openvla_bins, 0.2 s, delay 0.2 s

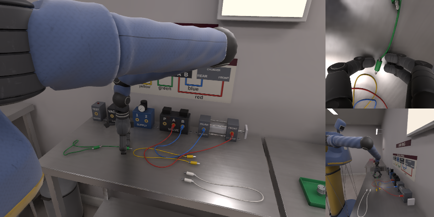R -187 197 1062, -2 90 43, -10 -43 90, 21, tips 0 -22 158, 15 21 160, -15 21 159. Base. Camera 636, 1 -90 -43

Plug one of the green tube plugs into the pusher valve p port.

128 128 128 128 128 128 22 128 129 127 128 127 127 128 128 127 128 128 128
